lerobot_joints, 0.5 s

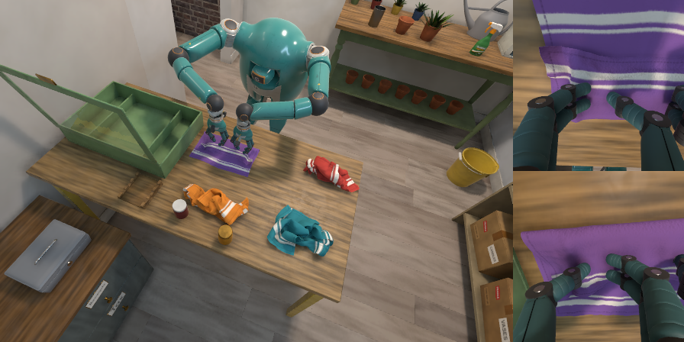R joints 103 46 -79 90 90 -82 -25, 528 -80 38, -1 1 -100, -1 100 1, 19, tips 0 -19 145, 12 18 147, -12 17 146. L joints 106 42 -82 88 -89 81 -20, 521 46 39, 0 0 -100, 2 -100 0, 20, tips 0 19 146, 12 -18 147, -12 -18 147. Torso joints 417. Base. Camera 1294 332 1021, -56 -14 -81, -37 92 9
{"right_j1.pos": 103.1, "right_j2.pos": 46.3, "right_j3.pos": -79.1, "right_j4.pos": 89.7, "right_j5.pos": 89.9, "right_j6.pos": -81.8, "right_j7.pos": -24.7, "right_grip.pos": 15, "right_thumb_x.pos": 0.0, "right_thumb_y.pos": -19.1, "right_thumb_z.pos": 145.3, "right_index_x.pos": 11.5, "right_index_y.pos": 17.6, "right_index_z.pos": 146.6, "right_middle_x.pos": -11.5, "right_middle_y.pos": 17.1, "right_middle_z.pos": 146.1, "left_j1.pos": 106.5, "left_j2.pos": 41.7, "left_j3.pos": -82.3, "left_j4.pos": 88.0, "left_j5.pos": -88.8, "left_j6.pos": 80.6, "left_j7.pos": -19.6, "left_grip.pos": 16, "left_thumb_x.pos": 0.0, "left_thumb_y.pos": 19.2, "left_thumb_z.pos": 145.7, "left_index_x.pos": 11.5, "left_index_y.pos": -17.6, "left_index_z.pos": 146.7, "left_middle_x.pos": -11.5, "left_middle_y.pos": -17.8, "left_middle_z.pos": 146.7, "t1.pos": 416.6, "forward.pos": 0.0, "left.pos": 0.0, "turn_left.pos": 0.0}

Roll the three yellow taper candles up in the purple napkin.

{"right_j1.pos": 102.6, "right_j2.pos": 47.7, "right_j3.pos": -79.0, "right_j4.pos": 94.2, "right_j5.pos": 89.3, "right_j6.pos": -81.7, "right_j7.pos": -21.7, "right_grip.pos": 16, "right_thumb_x.pos": 0.0, "right_thumb_y.pos": -18.8, "right_thumb_z.pos": 145.5, "right_index_x.pos": 11.5, "right_index_y.pos": 18.6, "right_index_z.pos": 146.6, "right_middle_x.pos": -11.5, "right_middle_y.pos": 19.1, "right_middle_z.pos": 147.2, "left_j1.pos": 106.3, "left_j2.pos": 42.7, "left_j3.pos": -82.3, "left_j4.pos": 92.1, "left_j5.pos": -89.4, "left_j6.pos": 80.4, "left_j7.pos": -16.5, "left_grip.pos": 16, "left_thumb_x.pos": 0.0, "left_thumb_y.pos": 18.8, "left_thumb_z.pos": 145.8, "left_index_x.pos": 11.5, "left_index_y.pos": -18.0, "left_index_z.pos": 146.9, "left_middle_x.pos": -11.5, "left_middle_y.pos": -17.9, "left_middle_z.pos": 147.0, "t1.pos": 416.4, "forward.pos": 0.0, "left.pos": 0.0, "turn_left.pos": 0.0}
